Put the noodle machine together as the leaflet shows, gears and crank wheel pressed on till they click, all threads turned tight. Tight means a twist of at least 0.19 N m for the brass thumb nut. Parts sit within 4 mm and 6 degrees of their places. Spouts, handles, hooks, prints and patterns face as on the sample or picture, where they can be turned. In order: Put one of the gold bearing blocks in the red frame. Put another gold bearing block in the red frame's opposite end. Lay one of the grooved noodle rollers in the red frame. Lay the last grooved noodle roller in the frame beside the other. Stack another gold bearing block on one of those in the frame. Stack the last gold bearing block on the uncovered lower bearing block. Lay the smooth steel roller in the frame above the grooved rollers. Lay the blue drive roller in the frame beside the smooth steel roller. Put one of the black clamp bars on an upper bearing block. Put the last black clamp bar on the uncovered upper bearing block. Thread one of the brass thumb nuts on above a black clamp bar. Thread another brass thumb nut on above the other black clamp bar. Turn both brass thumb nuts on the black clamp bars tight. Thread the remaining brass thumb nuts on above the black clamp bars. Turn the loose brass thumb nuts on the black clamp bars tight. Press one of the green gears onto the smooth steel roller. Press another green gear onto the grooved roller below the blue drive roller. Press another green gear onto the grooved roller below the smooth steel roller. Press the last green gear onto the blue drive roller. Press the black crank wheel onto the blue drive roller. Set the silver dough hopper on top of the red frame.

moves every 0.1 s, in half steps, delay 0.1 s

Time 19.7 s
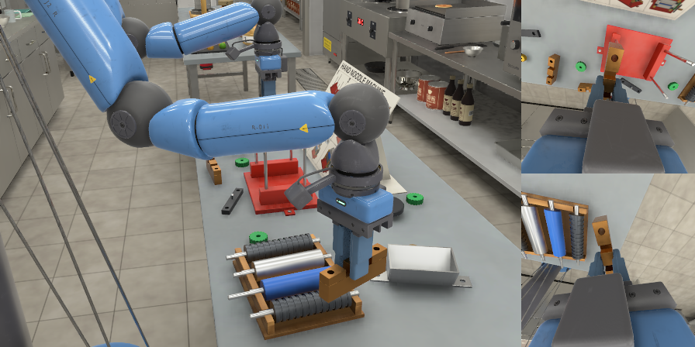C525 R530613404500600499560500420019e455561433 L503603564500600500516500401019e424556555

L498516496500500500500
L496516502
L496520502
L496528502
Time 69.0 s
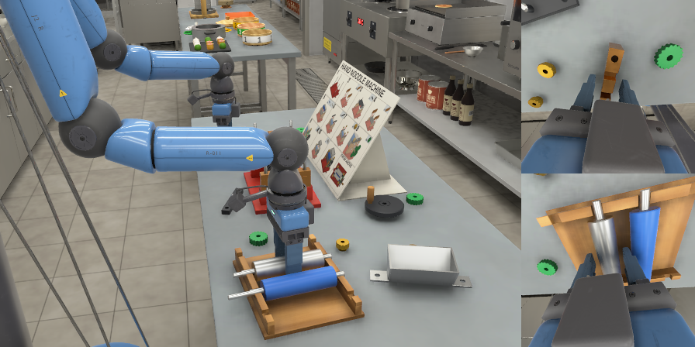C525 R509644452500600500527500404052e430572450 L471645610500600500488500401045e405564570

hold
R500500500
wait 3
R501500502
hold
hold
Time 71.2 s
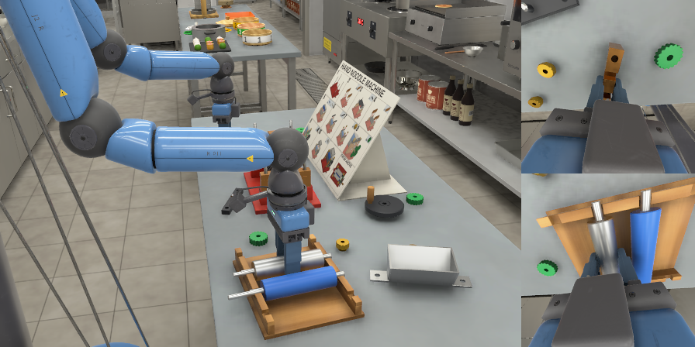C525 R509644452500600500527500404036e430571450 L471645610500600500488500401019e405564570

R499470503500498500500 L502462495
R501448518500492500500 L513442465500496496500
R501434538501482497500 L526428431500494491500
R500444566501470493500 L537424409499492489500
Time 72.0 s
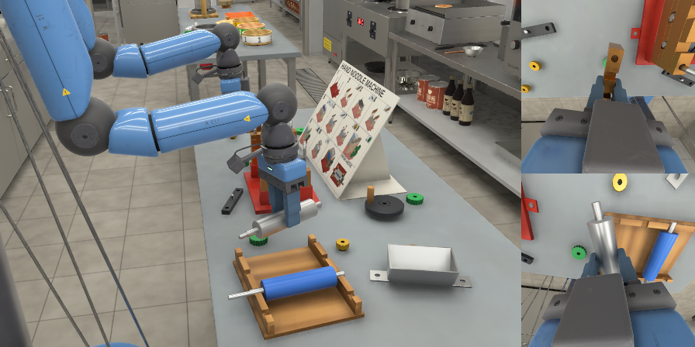C525 R509629472507600500557497418036e428572453 L483619585509600500497500400019e402567560

R500488546500478496500 L565414423496488497500
R500490530500486496500 L565422414498488501500
R501492518501492497500 L562434405499490503500
R499494507 L551458394499490507500
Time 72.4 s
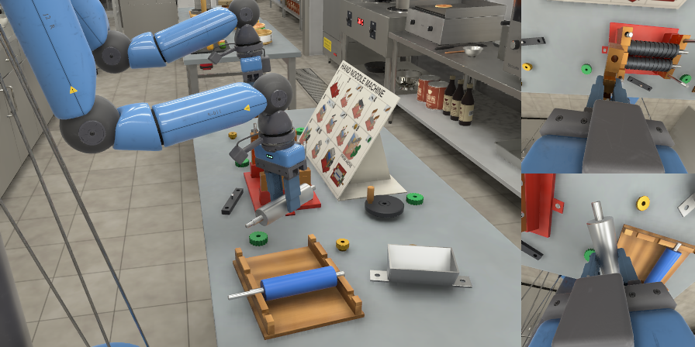C525 R509628482509600501568494427036e428572455 L497602566509600499506498400019e413563556

R498496501 L542480390500490509500
L532496396499492507500
L525504409498494505500
L515508428500494504500
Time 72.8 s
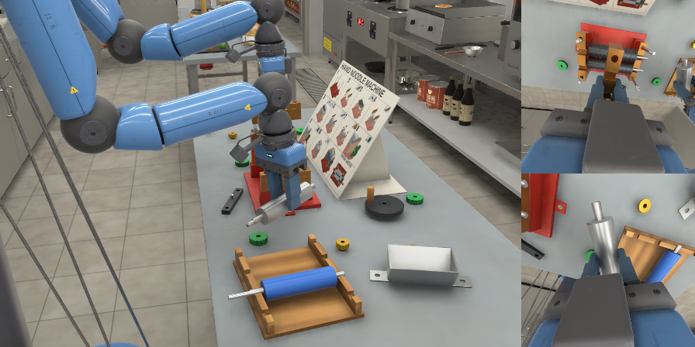C525 R510628482509600502568495427036e428572455 L506599543503600499513499401019e425556548

L509510445500496504500
L505508463499498503500
L503506480
L501502493
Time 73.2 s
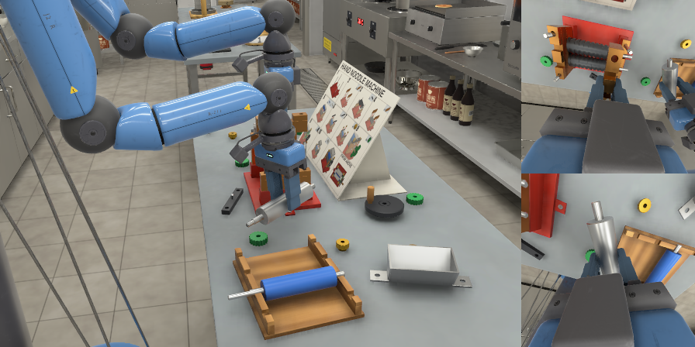C525 R509627482509600502568495427036e428572455 L508602532500600500515500401019e429552542

L499498498
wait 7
R496496500
hold
R497496499
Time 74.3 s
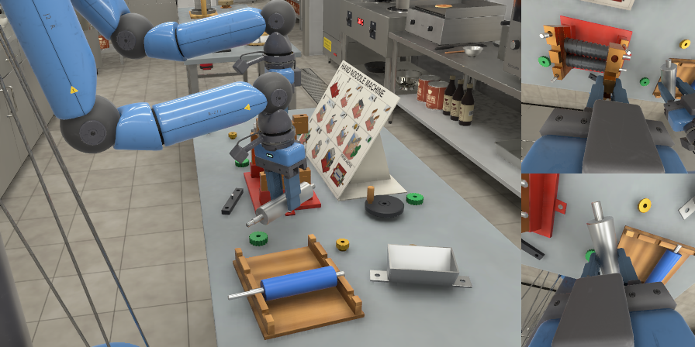C525 R509627482509600502568495427036e428572455 L509603532500600500515500401019e430552542

hold
hold
L500496488
L503496476
L504498466
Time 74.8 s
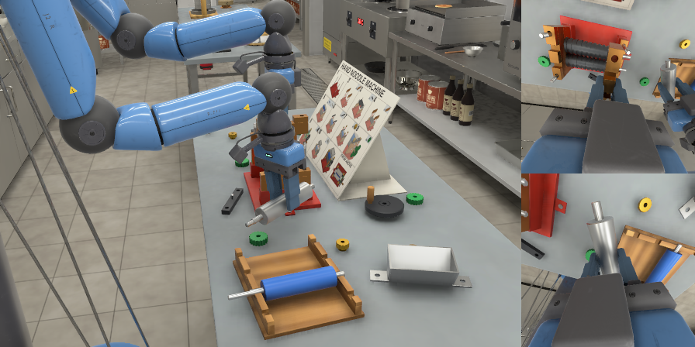C525 R509627482509600502568495427036e428572455 L509603531500600500515500401019e430552541

L503502464
L501506477
L500510491
L498514501
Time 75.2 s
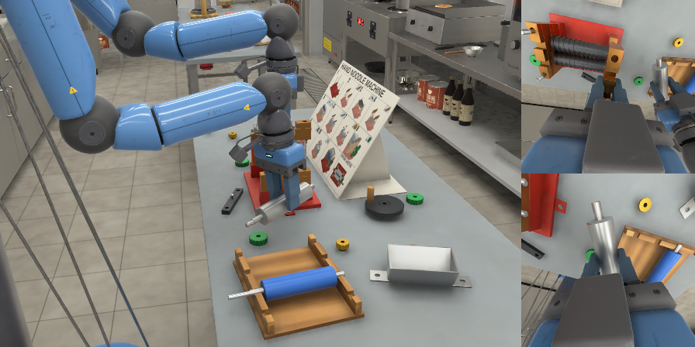C525 R509627482509600502568495427036e428572455 L510604524500600500515500401019e431550538

L498516501
L498514501
L497514499
L497512499
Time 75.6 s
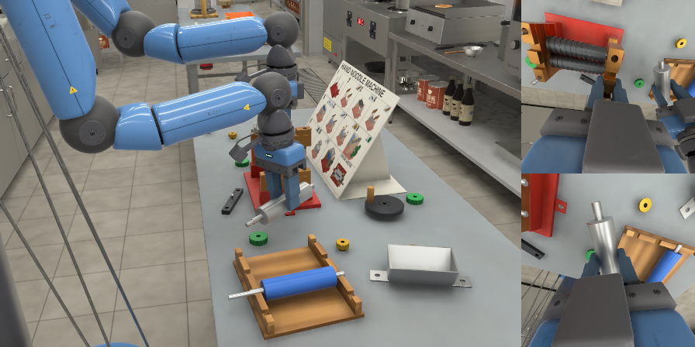C525 R509627482509600502568495427036e428572455 L510608524500600500515500401019e431550538

L499508498
L500502500
L498498501
L498496501
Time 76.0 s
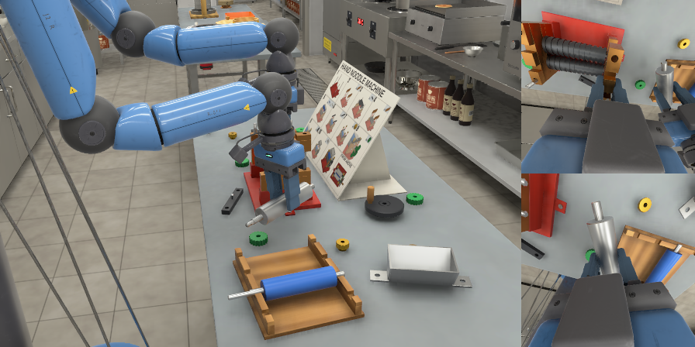C525 R509627482509600502568495427036e428572455 L510611524500600500515500401019e431550538

hold
L499498498
L499506498
L498516501
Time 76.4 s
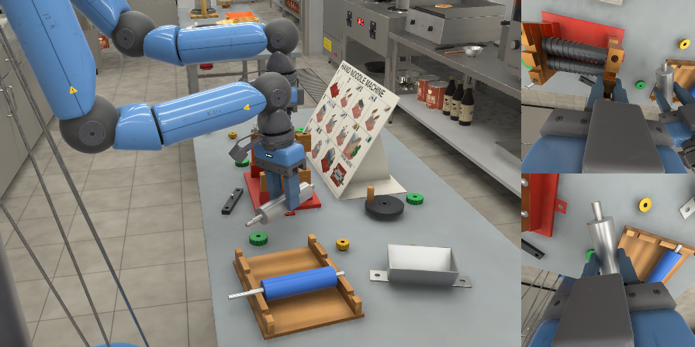C525 R509627482509600502568495427036e428572455 L510611524500600500515500401019e431550538

L498530501
L497540499
L497536499
L499526498
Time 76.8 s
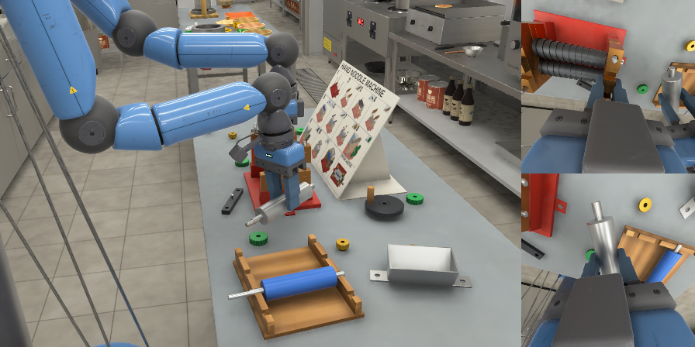C525 R509627482509600502568495427036e428572455 L510619524500600500515500401019e431550538

L500514500
L500506500
L500502500
L497498499
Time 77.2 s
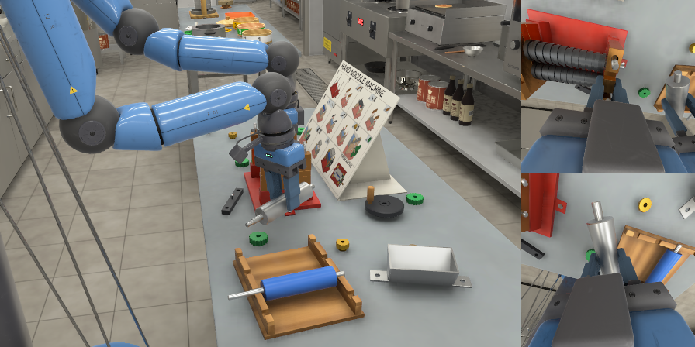C525 R509627482509600502568495427036e428572455 L510623524500600500515500401019e432549538

hold
hold
L500500500500500500517
hold
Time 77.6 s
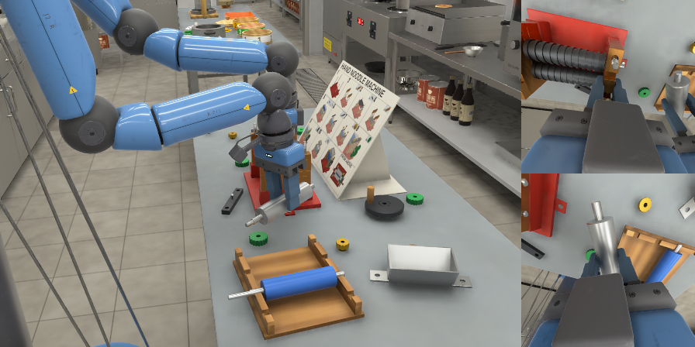C525 R509627482509600502568495427036e428572455 L510623524500600500515500401019e432549538

hold
hold
hold
hold
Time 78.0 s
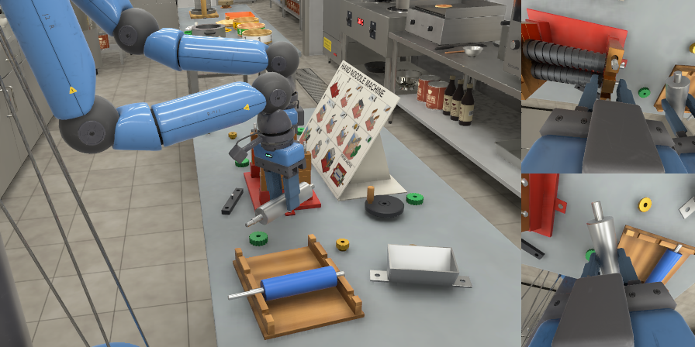C525 R509627482509600502568495427036e428572455 L510623524500600500515500401036e432549538

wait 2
L498482501
R499494503 L498462501
R497486511497494499500 L496438502
R497476524496488497500 L488426507501504502500
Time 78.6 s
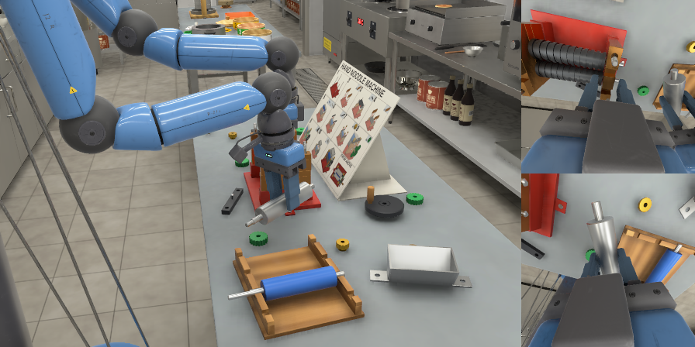C525 R509627482509600502568495427036e428572455 L510619524500600500515500401036e432550538

R495458549495478498500 L455446534499518503500
R494442572492468498500 L421480564498530505500
R494434590491460496500 L407510583498536505500
R494436601491456496500 L410524590498540505500
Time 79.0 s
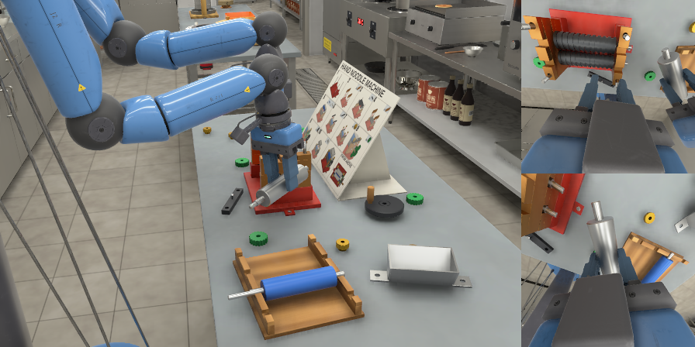C525 R509619492511599499579490440036e431571458 L501608531498600499503499400036e423557542

R500444607490452494500 L419534597498540505500
R504454612492450493500 L431536602500538504500
R506468611495450491500 L441534608499536503500
R507478608498452488500 L449534610498536501500
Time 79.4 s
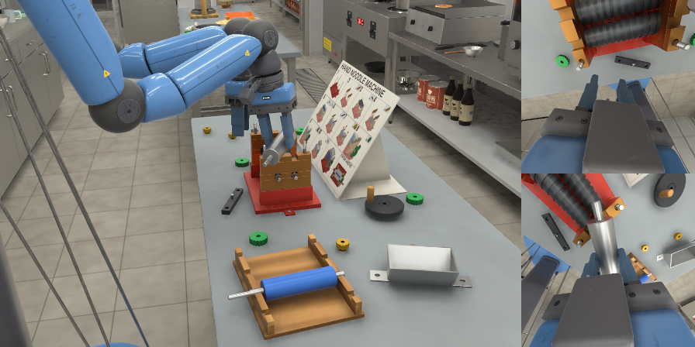C525 R508608516516599496595483472036e438567469 L483614552495600499474498403036e407566550

R503488597499456487500 L456534611500536500500
R501494584500462488500 L464532609501536497500
R501504564500472488500 L473530597500534496500
R501514543500480491500 L479528582500530496500
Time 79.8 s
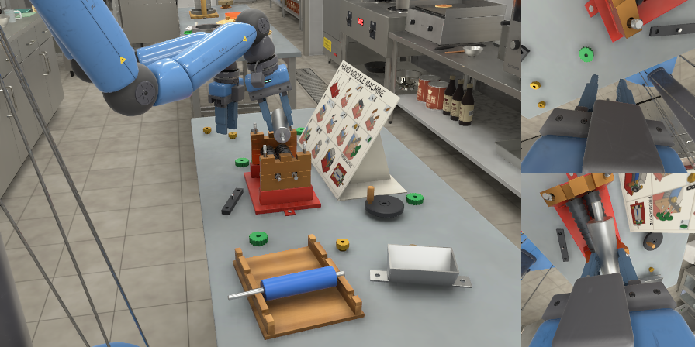C525 R509605537525597501597475505036e441563479 L474622577496600499449497414036e399568556

R499518523500488496500 L486522567503526496500
R500512509 L494518551503522496500
R500504500502500499500 L498512533502516495500
L497508520501510497500
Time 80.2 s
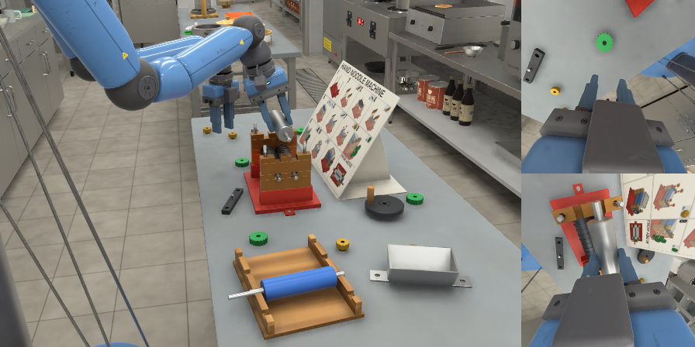C525 R510609544529596504594471515036e441562482 L471627592498600499432499426036e398568560

hold
hold
L499498498502500499500
hold
